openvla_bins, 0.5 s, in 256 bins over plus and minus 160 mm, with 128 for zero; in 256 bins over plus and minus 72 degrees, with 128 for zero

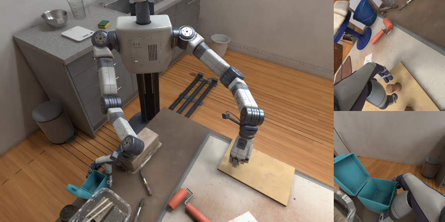R -291 298 852, -27 96 12, -91 -29 28, 94, tips 15 -8 124, 21 102 125, 4 100 125, -13 101 122, -27 99 105. L 316 211 887, 27 60 75, 55 -74 40, 36, tips 15 -21 124, 23 -72 125, 6 -73 125, -10 -41 63, -22 -40 58. Base. Camera 852, 0 -69 -73

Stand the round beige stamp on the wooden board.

139 89 122 128 128 128 252 128 128 128 128 128 128 128 128 128 128 128 128 128 128 128 128 90 88 128 128 128 134 128 133 128 128 121 127 128 122 128 128 128 130 129 129 129 128 128 128
